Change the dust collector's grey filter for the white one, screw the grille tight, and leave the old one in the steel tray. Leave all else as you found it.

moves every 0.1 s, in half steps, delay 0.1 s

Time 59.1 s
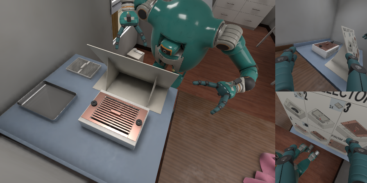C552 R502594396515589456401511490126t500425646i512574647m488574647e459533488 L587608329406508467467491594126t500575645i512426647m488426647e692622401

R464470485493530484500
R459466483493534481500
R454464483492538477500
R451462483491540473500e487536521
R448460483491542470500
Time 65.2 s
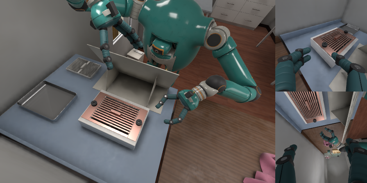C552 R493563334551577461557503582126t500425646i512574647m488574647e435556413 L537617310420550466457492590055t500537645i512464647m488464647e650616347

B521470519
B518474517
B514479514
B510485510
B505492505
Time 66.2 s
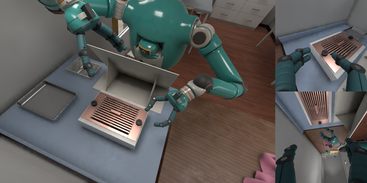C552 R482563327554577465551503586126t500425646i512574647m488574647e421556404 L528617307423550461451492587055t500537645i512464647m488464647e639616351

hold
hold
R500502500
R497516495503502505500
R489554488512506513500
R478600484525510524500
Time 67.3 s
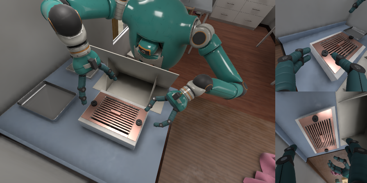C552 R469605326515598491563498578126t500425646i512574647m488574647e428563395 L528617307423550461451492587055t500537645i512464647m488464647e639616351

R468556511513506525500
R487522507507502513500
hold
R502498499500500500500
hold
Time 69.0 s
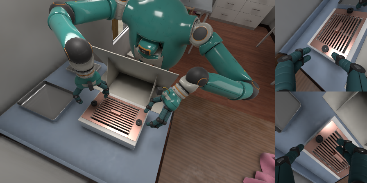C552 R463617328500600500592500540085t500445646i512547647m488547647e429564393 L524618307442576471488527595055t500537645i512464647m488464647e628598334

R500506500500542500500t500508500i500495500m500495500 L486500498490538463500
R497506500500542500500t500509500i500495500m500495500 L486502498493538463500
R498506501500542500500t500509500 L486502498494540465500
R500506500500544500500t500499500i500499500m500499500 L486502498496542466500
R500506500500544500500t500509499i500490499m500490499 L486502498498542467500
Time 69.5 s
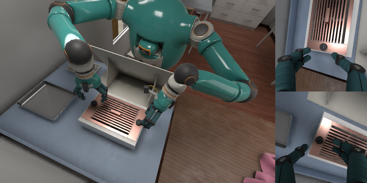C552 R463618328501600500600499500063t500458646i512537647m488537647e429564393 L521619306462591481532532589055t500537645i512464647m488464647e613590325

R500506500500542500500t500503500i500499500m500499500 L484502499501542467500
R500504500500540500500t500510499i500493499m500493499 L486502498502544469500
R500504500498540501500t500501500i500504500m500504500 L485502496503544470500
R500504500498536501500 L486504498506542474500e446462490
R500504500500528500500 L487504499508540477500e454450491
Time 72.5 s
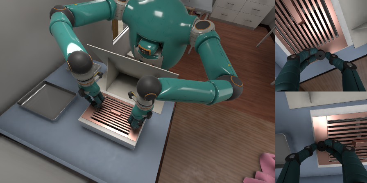C552 R461628328500600501594500466021t500481646i512517647m488520647e428568394 L515629307500600500574500567019t500518645i512483646m488481647e589581320

R499500498499424498500t500519492i500488495m500486495 L500500500500424500500
R500500497499408498500t500521491i500486494m500485495 L500498500500408500500m500517494
R502498496500396500500t500522489i500484493m500483493 L500498500502396499500t500480491
R503498498502388499500t500525488i500482492m500480492 L500498500502388499500t500479490i500516494m500518493
R505498497500386497500t500527486i500480491m500478491 L500498500500386500500t500476488i500518492m500521492
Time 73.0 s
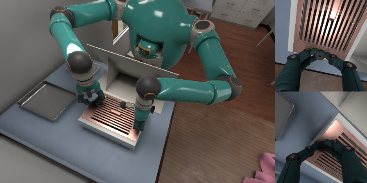C552 R460628328500600501586500552017t500483645i512515646m488518646e428570394 L515629307500600500495500600017t500516645i512484646m488482646e588582320

R506498498500388497500t500528485i500480491m500477490 L500498500500388500500t500474486i500520491m500523490
R506498498499386498500 L500498500500386500500t500473486
R507498500499386498500 L500498500500388500500
R508498501500386497500e502496499 L502498499501388502500
R508498501500386497500 L502498499503386500500
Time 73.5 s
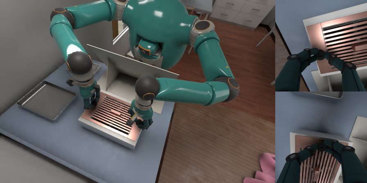C552 R461628327500600500508500600016t500483645i512515646m488518646e428570393 L514629306500600499416501554016t500516645i512485646m488482646e587583320

R507498503500386497500 L503498500502386499500
R508498504500386497500 L503498500500386500500
R506498505500386497500 L503498500500386500500e504488499
R506498505500386497500 L503498500500388500500
R505498507502388499500 L501498502500388500500
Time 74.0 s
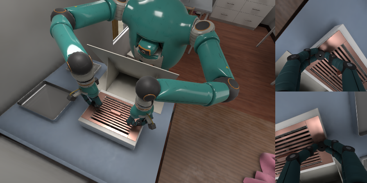C552 R461628327500600500411500545016t500483645i512515646m488518646e428571393 L515629306500600500418500443016t500516645i512485646m488483646e587583320

R503498508500388500500 L501498502500388500500
R503498508500386497500 L501498502500388500500
R500498507500386497500 L501498502500388500500
R500498507502388499500 L501498502501388502500
R499498506502388499500 L501498502501388502500e504500499
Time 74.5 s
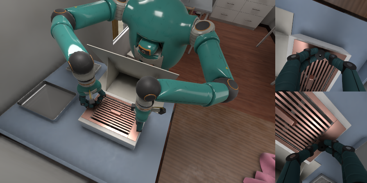C552 R462628328500600500417500444016t500483645i512515646m488518646e428571393 L515629306500600500510500401016t500516645i512485646m488483646e588585321

R497498507502388499500 L501498502500388500500e505482497
R496498505500388497500 L500498503502386499500
R495498503500390497500e498494501 L500498503502390499500
R497498502502406499500 L500498503500406500500
R497498502500426500500 L498498501500426500500
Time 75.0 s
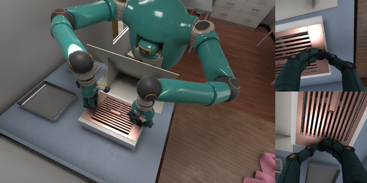C552 R462628328500600500496500400016t500483645i512515646m488518646e427571394 L516629306500600500586500449016t500516645i512485646m488483646e588583320

R496498501500460500500 L500498500500458500500
R497498500502486499500
hold
hold
R497498500500506500500t500521490i500485493m500482493 L499498498500504500500t500479490i500515494m500517493
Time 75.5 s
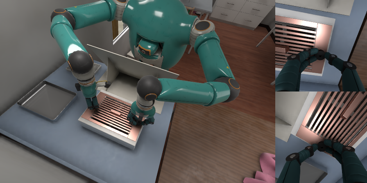C552 R462628329501600500522500402016t500483645i512515646m488518646e427571394 L516629306500600500596500473016t500516645i512485646m488483646e588584320

R497496500501512502500t500507497i500495498m500494498 L499496498500510500500t500493497i500505498m500506498
R499496498501528502500t500499500i500501500m500501500 L499496498500526500500t500501500i500499500m500499500
R500498500498550501500t500498500i500502500m500502500 L499498498500548500500t500502500i500498500m500498500
R500498500498578501500t500497500i500503500m500503500 L499498498500576500500t500503500i500497500m500497500
R500500500501600502500t500497500i500504500m500504500 L499498498500600500500t500503500i500497500m500496500
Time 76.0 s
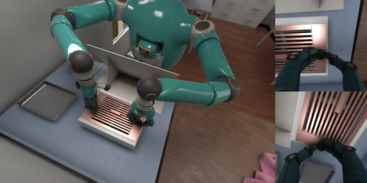C552 R462627328500600500484500401022t500480645i512518646m488521647e427571394 L515629306500600500580500439023t500520645i512481646m488480646e588583320

R502500499501608502500t500495500i500506500m500504500 L499500498500608500500t500505500i500495500m500496500
R502500499501612502500i500507500m500502500 L499500498498612501500i500495500
R502500499501612502500t500497500i500504500 L497500500498612501500i500497500
R502500499500612503500 L498500501500612500500
R502500499500610503500 L498502501500612500500
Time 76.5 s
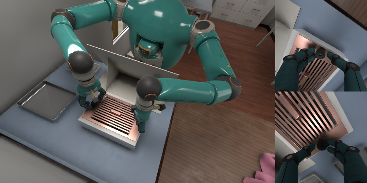C552 R462627328500600501411500455032t500476645i512525646m488524647e428571393 L515629306500600500498500400032t500525645i512476646m488476646e588582320

R502500499498610501500 L498500501498612501500
R502500499498612501500e500492500 L498500501498612501500
R500500500500612503500 L498500501500612500500
R499500498501612502500 L500500503500610500500
R498500497500612500500 L500500503498612501500
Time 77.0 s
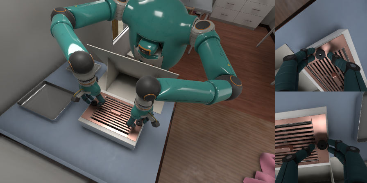C552 R462628328500600501423500563032t500475645i512525646m488524647e428570393 L515629306500600500408500461032t500525645i512476646m488476646e588580320

R497500500500612503500 L500500500498612501500
R498500501500612503500 L500498500498612501500
R500500500500612503500 L501498502500610500500
R499498498501612502500 L501500502499612498500
R497498500500612500500 L501502502498612501500
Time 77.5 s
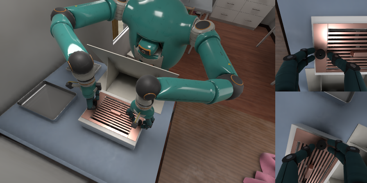C552 R462627328500600501517499599032t500475645i512525646m488524647e428570393 L515629307500600500421500561032t500525645i512476646m488476646e588579320

R498500501498612501500 L501500502498612501500
R498500501500612503500e500492500 L503500500500610500500
R498500501501612502500 L503500500500612500500
R498500501501612502500 L502500499500612500500
R500502503501610502500 L500500500500612500500
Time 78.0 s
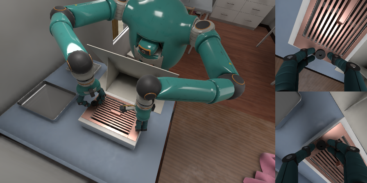C552 R461627328500600500590500543032t500475645i512525646m488524647e428569393 L515629307500600500504500600032t500525645i512476646m488476646e589579320

R501500502500612503500 L500500500500612500500
R500500503500608503500 L502500499498608501500
R498500501498592501500 L502500499498592501500
R500502500500572500500 L502502499500572500500
R500502500500542500500 L500502500500542500500
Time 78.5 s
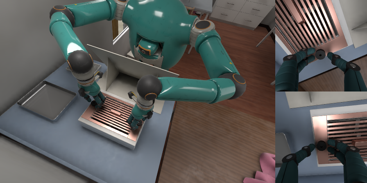C552 R461627328500600500588500452032t500475645i512525646m488524647e428568394 L515629307500600500584500555032t500525645i512476646m488476646e589578320

hold
R500500500500502500500
hold
Rt500504500i500497500m500496500 Lt500496500i500504500m500504500
R500500500500498500500i500496500m500495500 L500500500500498500500
R500500500500496500500t500504500m500495500 L500500500500496500500t500496500i500504500m500505500
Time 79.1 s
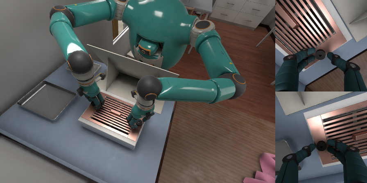C552 R461628328500600500581500441029t500477645i512523646m488523647e428568394 L515629306500600500590500544029t500523645i512478646m488478646e589578320

R500500500500494500500t500504500i500496500m500495500 L500500500500494500500t500496500i500504500m500505500
R500500500500490500500t500499500i500496500m500495500 L500500500500492500500t500496500i500504500m500505500
R500500500500486500500t500499500i500496500m500495500 L500500500500486500500t500496500i500504500m500505500
R500500500500478500500i500496501m500500499 L500500500500478500500t500499500i500501500m500501500
R500500500500460500500i500496500m500501499 L500500500502460499500t500495498i500504498m500504498
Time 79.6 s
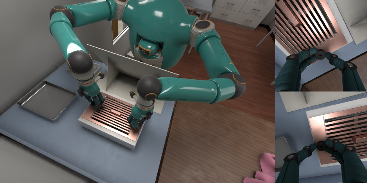C552 R461628328500600500588500452023t500478646i512518646m488517647e428569394 L515629306500600500584500555020t500519646i512482647m488482647e589578320

R500500500502440499500i500501500m500499500 L500500500502440499500t500489496i500508497m500508497
R499500498502418499500t500506498i500496498m500494499 L498500501500418500500t500490496e500494500
R499500498499402498500t500511496i500493497m500490497 L498498501500402500500
R500500500499394498500t500515495i500489496m500487496 L498498501500394500500t500490497
R500498500500392497500t500511496i500491497m500490496 L498498501500392500500i500508498m500508498
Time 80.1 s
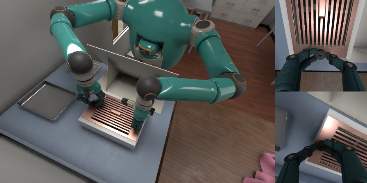C552 R461628328500600500596500528018t500481644i512516646m488516646e428569394 L515629307500600500520500598018t500518645i512483646m488483646e589578320

R502498499502392499500t500512496i500491497m500489496e502496499 L497498500500392500500t500488496i500509497m500509497
R502498499499392498500i500491497m500488496 L499500498500390500500t500487495i500510497m500510497
R502498499499392498500 L499498498500392500500t500486494i500511496m500511496
R502498499500390497500m500489496 L499500498502392499500
R502498499500392497500 L499500498500392500500
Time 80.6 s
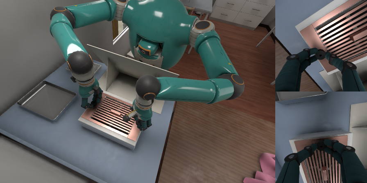C552 R461628328500600501526499597017t500481645i512516646m488515647e428570393 L515629307500600500427500568017t500517645i512483646m488484646e588579320

R502498499499392498500 L499498498500392500500
R504498499499392498500t500510496i500492497m500490496 L500498497500392500500
R504498499499392498500t500511496i500491497m500489496 L500500497500392500500
R503498500499390498500t500512495i500490496 L500500497500390500500
R503498500499390498500m500488495 L502498499500390500500
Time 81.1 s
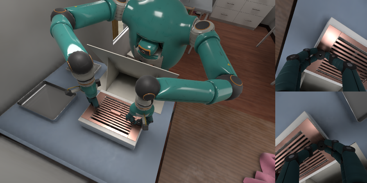C552 R461628328500600500431500573017t500481645i512516646m488516647e428571393 L515629306500600500404500473017t500517645i512483646m488483646e588580320

R503498500502392499500 L502498499500392500500
R504498502502392499500e503494498 L502500499501392502500
R504498502500392497500 L502498499501392502500
R504498502500390497500 L502498499502392499500
R504498502499390498500 L502500499502392499500
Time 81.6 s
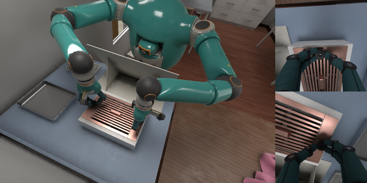C552 R462628328500600501402500479017t500482644i512516646m488516647e428571393 L515629306500600500473500404017t500517645i512483646m488483646e588581320

R504498502499392498500 L503498500500392500500
R502498503500392497500 L503498500500392500500
R501498502500392497500 L503498500500392500500
R501498502502392499500 L501498502500392500500
R501498502502394499500 L501498502500396500500
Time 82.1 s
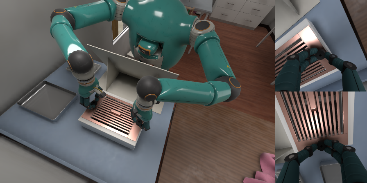C552 R461628328500600500457500410017t500482644i512516646m488516646e427571394 L515629306500600500560500420017t500517645i512483646m488483646e588582320

R501498502500408497500 L501498502500408500500
R501498502500428497500 L501498502500426500500
R502498503500458500500 L500498500500458500500
hold
hold
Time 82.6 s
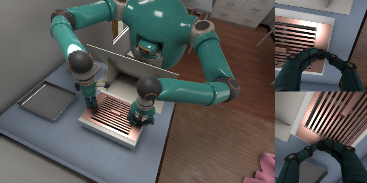C552 R461628328500600500521500402017t500482644i512516646m488516646e427572394 L515629306500600500596500472017t500517645i512483646m488484646e588584320

R500500500500500500500
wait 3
R501498502500504500500t500510496i500492497m500489496 L500498500500504500500t500488495i500509497m500509496
R504496502502510499500t500504499i500497499m500496499 L500498500500510500500t500495498i500504499m500504499
R504496502502528499500t500499500i500501500m500501500 L500498500500526500500t500501500i500499500m500499500
R504498502500548500500t500498500i500502500m500502500 L500498500500548500500t500502500i500498500m500498500
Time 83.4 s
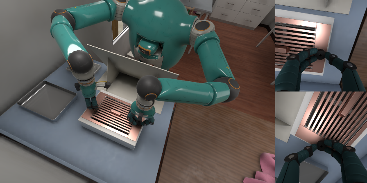C552 R461627328500600500515500401018t500481645i512516646m488517647e428572394 L515629306500600500594500466018t500518645i512483646m488483646e588583320

R504498502501576502500t500497500i500503500m500502500 L499498498500576500500t500503500i500497500m500497500
R501500502501600502500t500496500i500504500m500502499 L499500498500598500500t500503500i500496500m500496500
R500500500500610503500t500497500 L500500500500610500500t500505500i500496500m500494500
R500500500500610503500t500499500 L500500500500612500500i500496500
R502500499500612503500t500501500 L498500501500612500500i500498500m500497500
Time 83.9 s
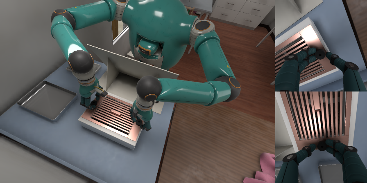C552 R462627328500600500437500422027t500477645i512520646m488521646e428572393 L515628306500600500539500408029t500523645i512477647m488478647e588582320

R502500499500612500500 L497500500498612501500
R502500499500610500500 L497500500498610501500
R500500497500610503500 L498500501500610500500
R500500497500610503500 L500500503500610500500
R500500500500612503500 L500500503498612501500
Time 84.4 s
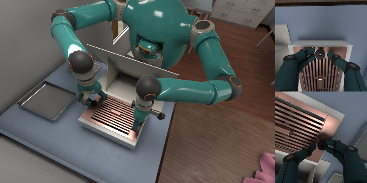C552 R462627328500600500400500506026t500478645i512521646m488521646e428572393 L515629306500600500448500415032t500525645i512476647m488476647e588581320

R500500500501612502500 L498500501498612501500
R499500498500610500500e500492500 L498498501500610500500
R499500498498612501500 L500498500500612500500
R497498500500612503500 L501500502498612501500
R498500501501612502500t500499500i500501500m500502500 L501500502498612501500
